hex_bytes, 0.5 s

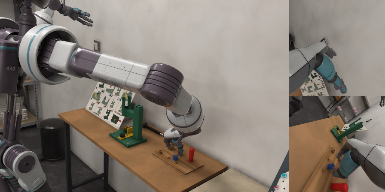R 193 762 1358, 23 93 30, -68 -6 73, 29, tips 21 24 153, 22 92 154, 9 54 93. L -365 192 2079, 96 27 -9, 4 -44 -90, 119, tips 21 14 152, 30 -130 154, 6 -130 154. Base. Camera 837, 2 33 94, 100 -5 0

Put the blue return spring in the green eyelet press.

8117D791681A7FD7F5CF48088497FA80D7BA800800800800800800800800800800000800800800800800800800800800800800800
